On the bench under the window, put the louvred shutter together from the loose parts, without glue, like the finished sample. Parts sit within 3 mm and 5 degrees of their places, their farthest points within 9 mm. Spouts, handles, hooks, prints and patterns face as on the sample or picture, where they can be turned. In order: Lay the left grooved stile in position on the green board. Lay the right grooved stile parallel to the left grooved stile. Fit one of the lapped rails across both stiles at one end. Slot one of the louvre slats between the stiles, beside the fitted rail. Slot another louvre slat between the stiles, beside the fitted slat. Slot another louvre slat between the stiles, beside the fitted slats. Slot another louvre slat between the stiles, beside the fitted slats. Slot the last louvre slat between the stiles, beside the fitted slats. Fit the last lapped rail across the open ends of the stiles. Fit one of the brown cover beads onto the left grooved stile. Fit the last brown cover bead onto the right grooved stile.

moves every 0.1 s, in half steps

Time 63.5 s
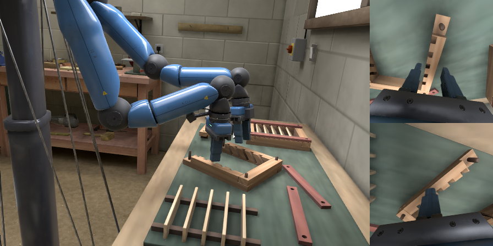C517 R529596467500600501471499596000e453558454 L559594507515598487568500573045e474533538

hold
hold
hold
R500508500 L498514501
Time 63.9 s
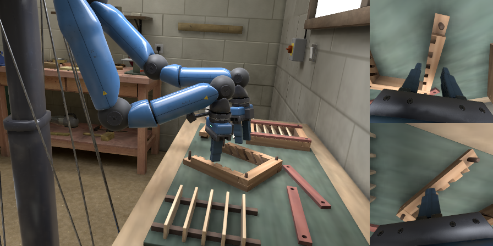C517 R529597467500600501471499596000e453558454 L559594507515598486569500573045e474533538

R500516500 L498530501
R498518501 L500536500
R498518501 L502534499
R500516500 L500534500
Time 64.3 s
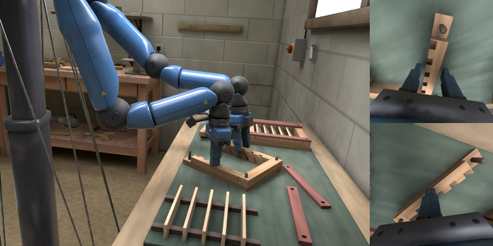C517 R529600467500600501471499596000e452559454 L559602507515598486569500573045e474532537

R500512500 L498530501
L500516500
R500512500
R500512500500500500500
L502502499500500500460
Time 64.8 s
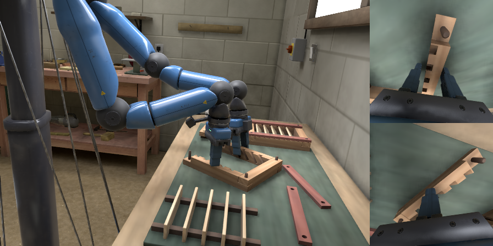C517 R529600467500600500471500596000e452558454 L559605507515598486569500573045e475532537

L502502499500500500460
L502500499500500500460
L502500499500500500461
hold
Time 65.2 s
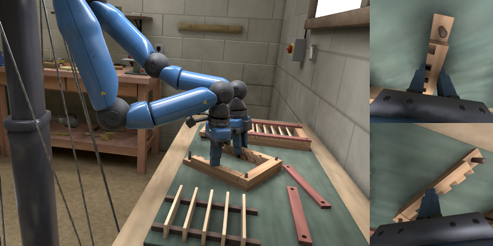C517 R529600467500600500471500596000e452559454 L559605507515598486569500573028e475532537

hold
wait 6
L506502498
hold
hold
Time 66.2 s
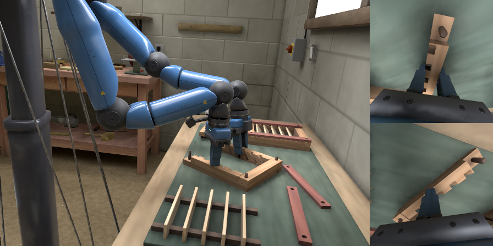C517 R529600467500600500471500596000e452559454 L559605507515598486569500572028e475531537

hold
L502502499
L499502498500498500500
L497502499500496500500
L497502497
